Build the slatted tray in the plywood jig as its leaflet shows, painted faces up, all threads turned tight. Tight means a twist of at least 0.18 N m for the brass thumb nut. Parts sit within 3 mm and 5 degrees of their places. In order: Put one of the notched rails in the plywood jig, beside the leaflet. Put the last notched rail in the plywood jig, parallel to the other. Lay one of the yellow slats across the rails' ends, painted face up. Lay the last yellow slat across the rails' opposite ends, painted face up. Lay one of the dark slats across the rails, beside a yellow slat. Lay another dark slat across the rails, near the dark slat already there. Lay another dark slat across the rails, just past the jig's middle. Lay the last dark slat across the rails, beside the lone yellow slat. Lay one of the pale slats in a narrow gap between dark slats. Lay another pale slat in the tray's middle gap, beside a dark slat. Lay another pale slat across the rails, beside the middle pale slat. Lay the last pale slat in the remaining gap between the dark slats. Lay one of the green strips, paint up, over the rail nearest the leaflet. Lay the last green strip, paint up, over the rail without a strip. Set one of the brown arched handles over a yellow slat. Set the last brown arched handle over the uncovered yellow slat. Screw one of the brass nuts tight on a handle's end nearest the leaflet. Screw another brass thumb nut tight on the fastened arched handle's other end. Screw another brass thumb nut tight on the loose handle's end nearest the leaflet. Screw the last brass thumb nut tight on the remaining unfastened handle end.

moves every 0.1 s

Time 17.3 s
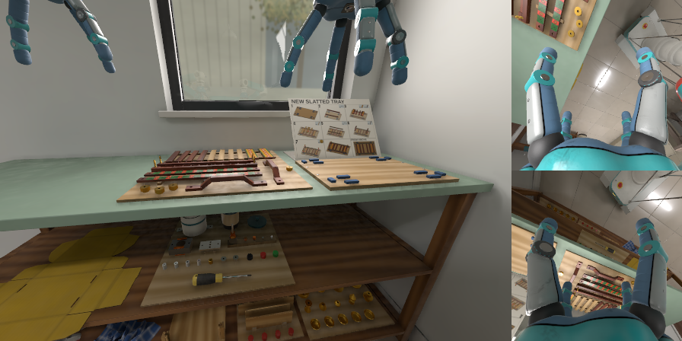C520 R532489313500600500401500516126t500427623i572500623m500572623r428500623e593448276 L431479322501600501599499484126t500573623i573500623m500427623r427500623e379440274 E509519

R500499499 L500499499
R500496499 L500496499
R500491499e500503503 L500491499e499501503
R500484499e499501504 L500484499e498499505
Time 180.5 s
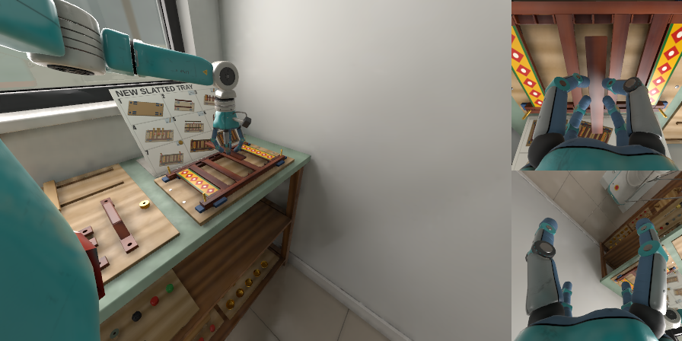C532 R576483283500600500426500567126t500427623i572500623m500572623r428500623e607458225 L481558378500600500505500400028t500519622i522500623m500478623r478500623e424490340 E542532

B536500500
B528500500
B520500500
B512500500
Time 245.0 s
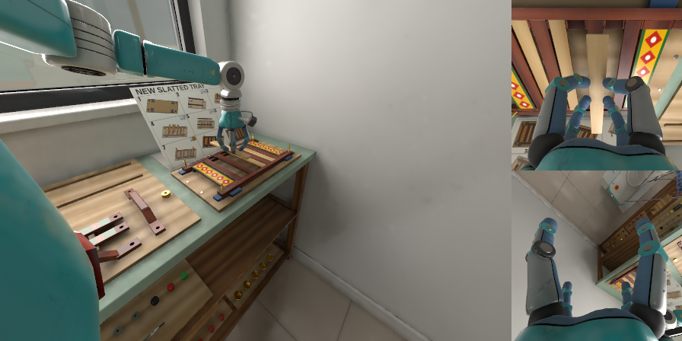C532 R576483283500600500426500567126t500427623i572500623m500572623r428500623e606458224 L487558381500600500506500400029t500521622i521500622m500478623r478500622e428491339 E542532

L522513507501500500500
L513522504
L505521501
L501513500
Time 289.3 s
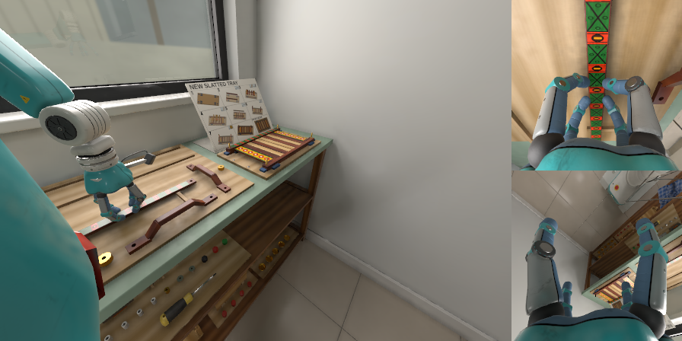C532 R576483283500600500426500567126t500427623i572500623m500572623r428500623e606458224 L424574325501600500600499506029t500520621i522500622m500477622r478500623e385460316 E542532

L500499500
L500494500
L501487500
L504477501
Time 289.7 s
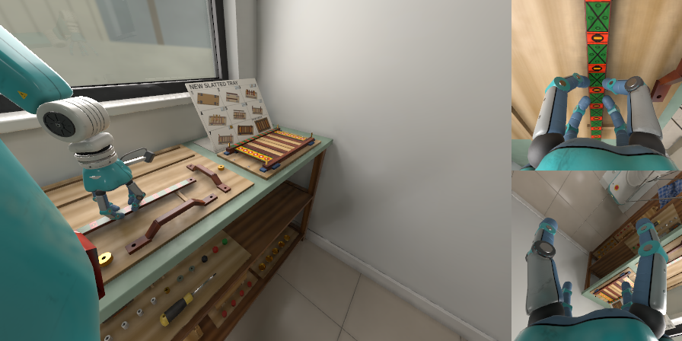C532 R576483283500600500426500567126t500427623i572500623m500572623r428500623e606458224 L425572325501600500600499506029t500520621i522500622m500477622r479500623e386458316 E542532

L510468505
L525468514
L540473522
L551484527
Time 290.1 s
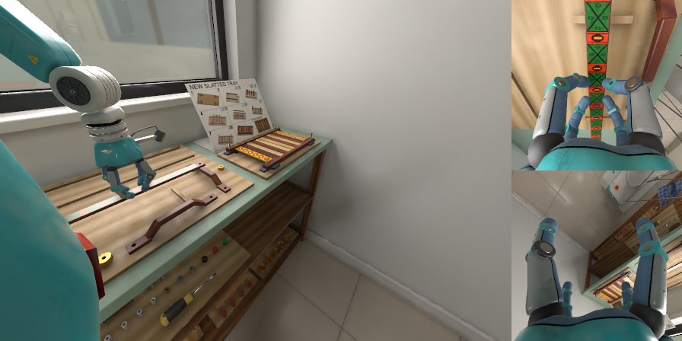C532 R576483283500600500426500567126t500427623i572500623m500572623r428500623e606458224 L432561329500600500600500506029t500520621i522500622m500477622r479500623e388452317 E542532

L556493531
L558498531
L559498531
L559499531e540552526
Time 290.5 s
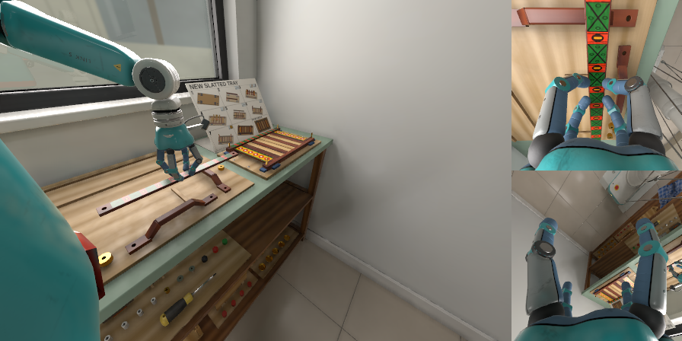C532 R576483283500600500426500567126t500427623i572500623m500572623r428500623e606458224 L456558342501600499600499506029t500520621i522500622m500478622r479500623e394479325 E542532

L558499531e548542525
L556499530
L553499528501500500500
L545499524
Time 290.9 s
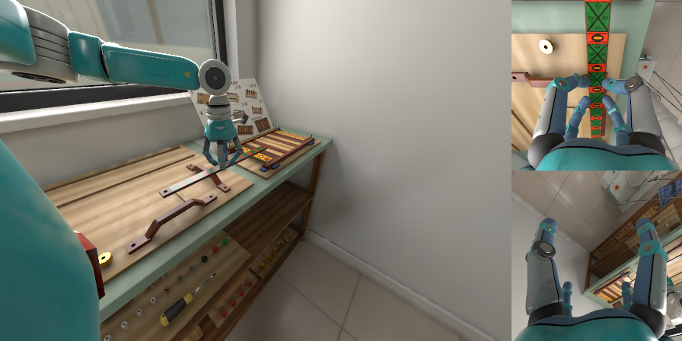C532 R576483283500600500426500567126t500427623i572500623m500572623r428500623e606458224 L484558356500600499600500506029t500520621i522500622m500478622r479500623e415495334 E542532

L536499518
L524499512
L514499507
L506498503
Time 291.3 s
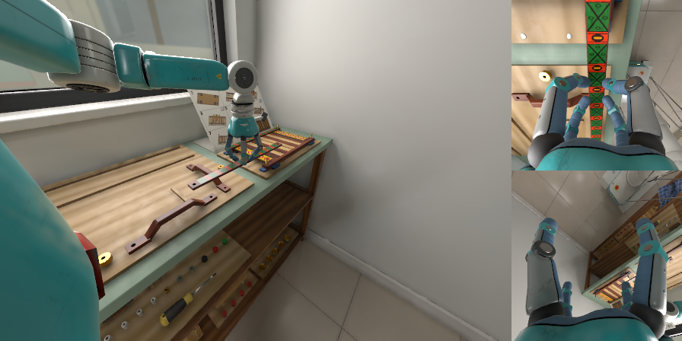C532 R576483283500600500426500567126t500427623i572500623m500572623r428500623e606458224 L496558362500600500600500506029t500520621i522500622m500477622r479500623e427498337 E542532

hold
hold
hold
hold
B501500500
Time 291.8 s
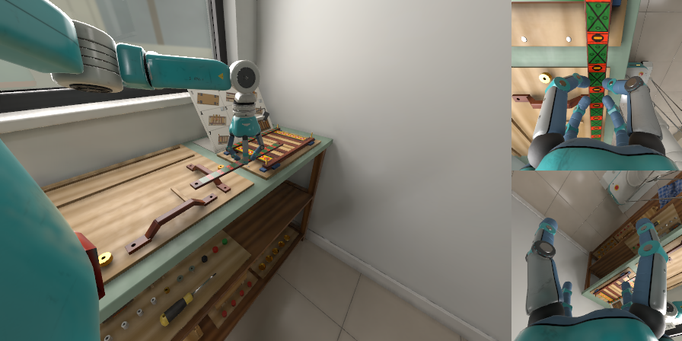C532 R576483283500600500426500567126t500427623i572500623m500572623r428500623e606458224 L496558363501600500600499506029t500520621i522500622m500477622r479500623e428498337 E542532

B508500500
B521500500
L501500502 B534500500
B545500500
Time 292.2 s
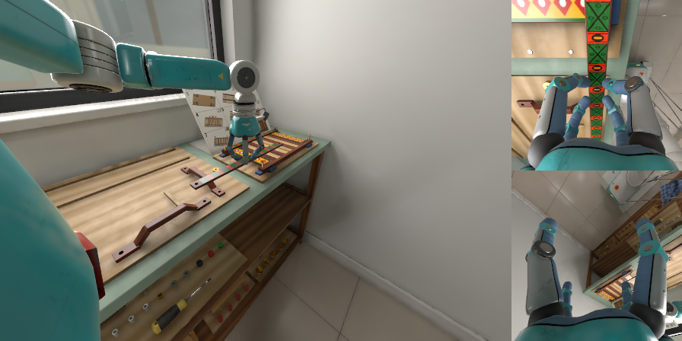C532 R576483283501600500426500567126t500427623i572500623m500572623r428500623e606458224 L496558363501600500600499506029t500520621i522500622m500477622r479500623e428498338 E542532

B554500500
B559500500
B559500500
B555500500
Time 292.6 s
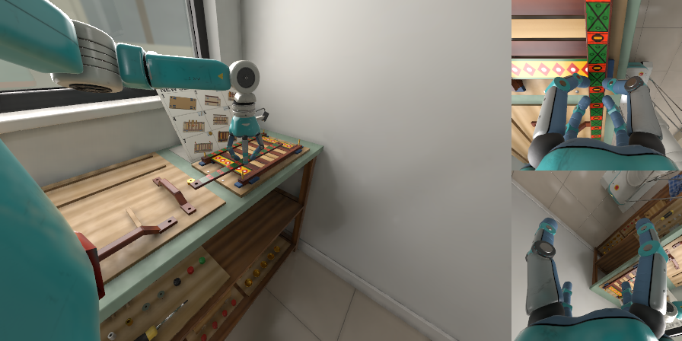C532 R576483283500600500426500567126t500427623i572500623m500572623r428500623e606458224 L496558363501600500600499506029t500520621i522500622m500477622r479500623e428498337 E542532

B546500501
B534500501
B520500500
hold
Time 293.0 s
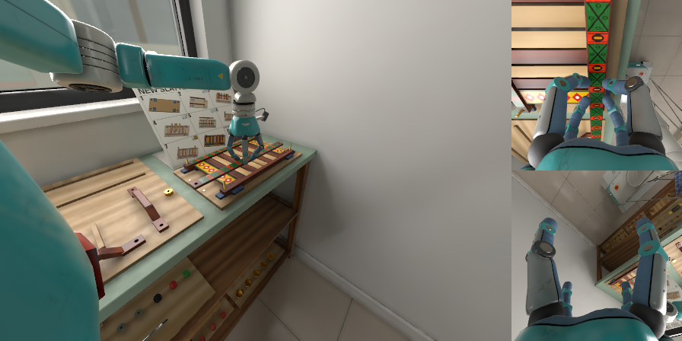C532 R576483283500600500426500567126t500427623i572500623m500572623r428500623e605458224 L496558363500600500600500506029t500520621i522500622m500477622r479500623e427498337 E542532

hold
hold
hold
hold
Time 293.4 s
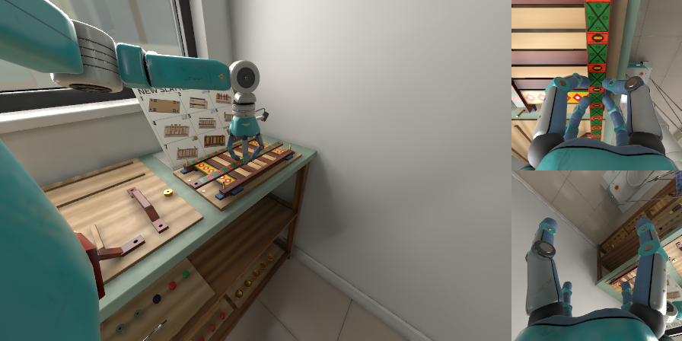C532 R576483283500600500426500567126t500427623i572500623m500572623r428500623e606458224 L496558363501600500600499506029t500520621i522500622m500477622r479500623e428498337 E542532

hold
hold
L505498501 B500500500
L512499504
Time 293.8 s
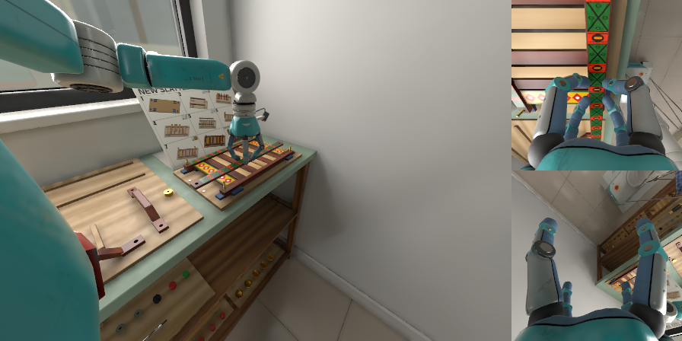C532 R576483283500600500426500567126t500427623i572500623m500572623r428500623e606458224 L497558363501600500600499506029t500520621i522500622m500477622r479500623e429498338 E542532

L523499507
L532499509
L537499510
L536501511
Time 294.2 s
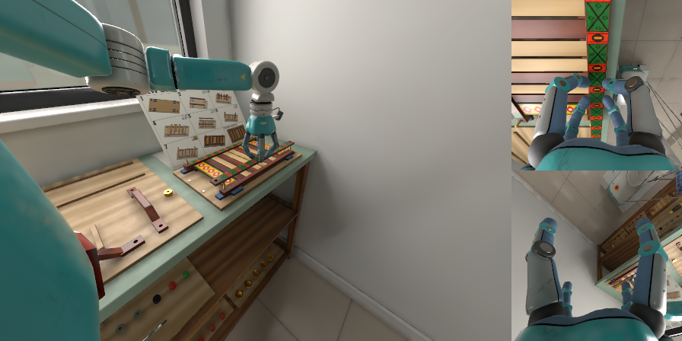C532 R576483283500600500426500567126t500427623i572500623m500572623r428500623e606458224 L509558367501600500600499506029t500520621i522500622m500477622r479500623e442499338 E542532

L525504508
L512505504501500500500
L503503501
L501500499
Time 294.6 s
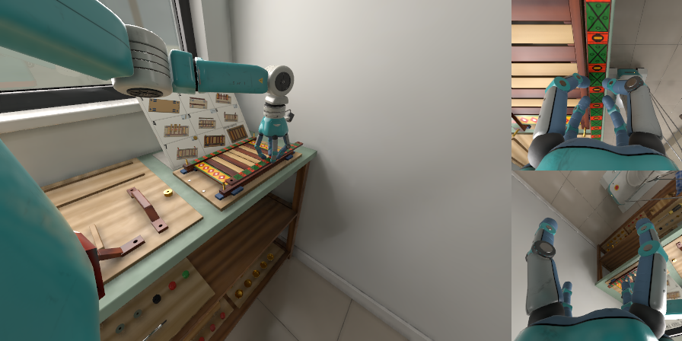C532 R576483283500600500426500567126t500427623i572500623m500572623r428500623e606458224 L517560369500600500600500506029t500520621i522500622m500477622r479500623e451500338 E542532

hold
hold
L490499505500499500500
L481500511501499499500
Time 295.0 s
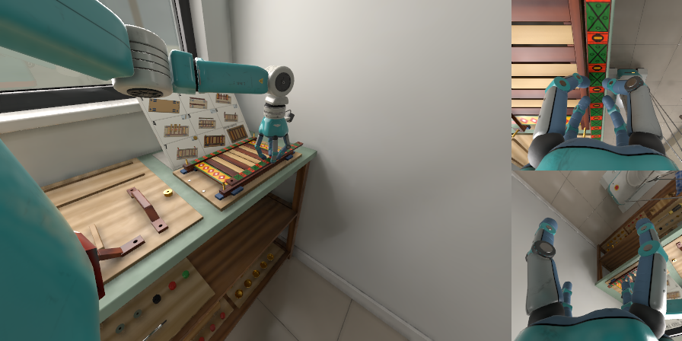C532 R576483283500600500426500567126t500427623i572500623m500572623r428500623e606458224 L516561370500600500600500506029t500520621i522500622m500477622r479500623e450500338 E542532

L481502512
L486502509
L493501504
L497499501
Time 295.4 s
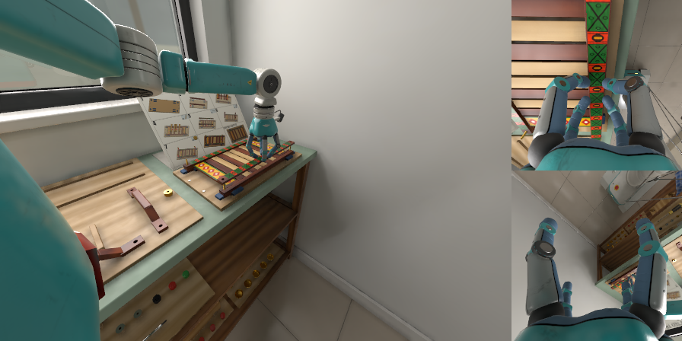C532 R576483283500600500426500567126t500427623i572500623m500572623r428500623e606458224 L510562374501600501600499506029t500520621i522500622m500477622r479500623e446500338 E542532

hold
hold
hold
L500498500
L500499500500499500500
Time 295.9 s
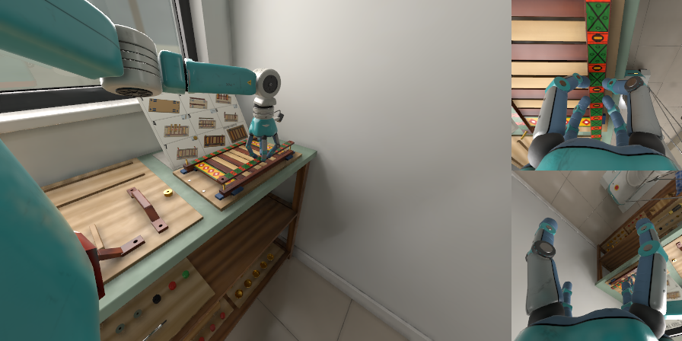C532 R576483283500600500426500567126t500427623i572500623m500572623r428500623e606458224 L510562375501600501600499507029t500520621i522500622m500477622r479500623e446500338 E542532

hold
L500498499
hold
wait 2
L499499499
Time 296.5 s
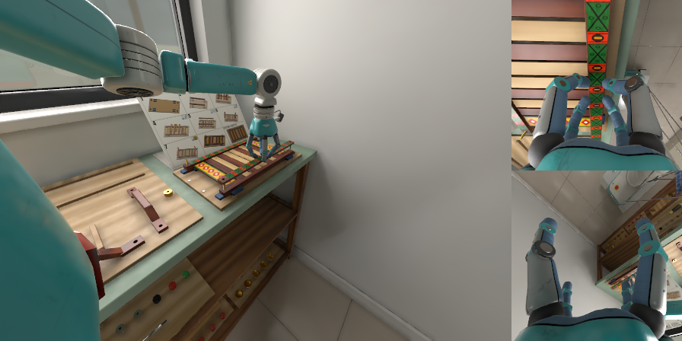C532 R576483283500600500426500567126t500427623i572500623m500572623r428500623e606458224 L510562375501600501600499507029t500520621i522500622m500477622r479500623e446500338 E542532

L499501499
L499503499
L500504499
L500504500
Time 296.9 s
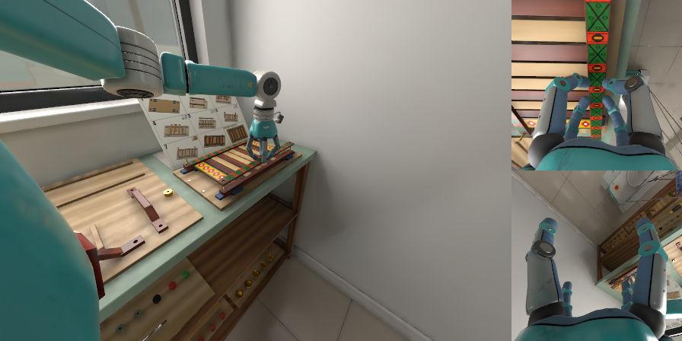C532 R576483283500600500426500567126t500427623i572500623m500572623r428500623e606458224 L510563375501600501600499507029t500520621i522500622m500477622r479500623e447500338 E542532

L499504499
L499504499
L499504499
L499504499
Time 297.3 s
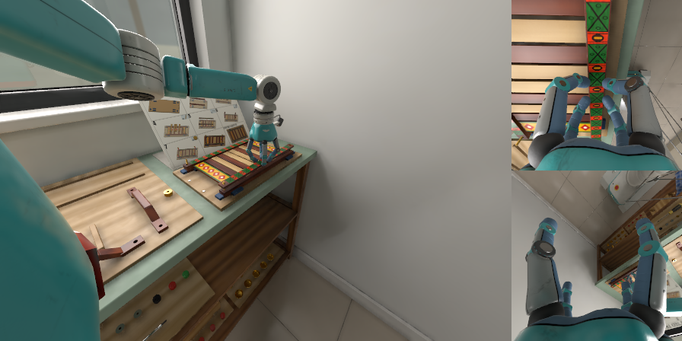C532 R576483283500600500426500567126t500427623i572500623m500572623r428500623e606458224 L510566375501600501600499507029t500520621i522500622m500477622r479500623e447501338 E542532

L499504499
L499503500
L499503500
L499504499
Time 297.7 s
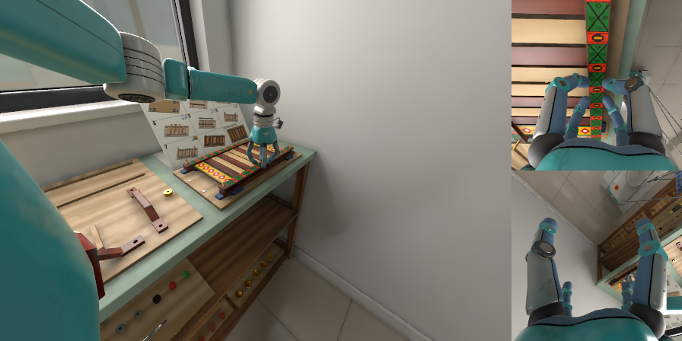C532 R576483283500600500426500567126t500427623i572500623m500572623r428500623e606458224 L510568375501600501600499507029t500520621i522500622m500477622r479500623e447502337 E542532

L499504499
L500502499
hold
hold
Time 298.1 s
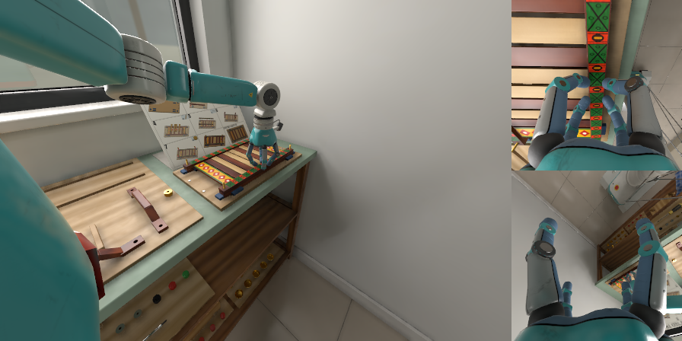C532 R576483283500600500426500567126t500427623i572500623m500572623r428500623e606458224 L510569375501600501600499507029t500520621i522500622m500477622r479500623e448503337 E542532

L499500500500500500500
hold
hold
L499499500
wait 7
Lt500483491m500528483r529500482
Lt500490495i480500490m500520490r520500489
Lt500502500i496500498m500504498r503500498
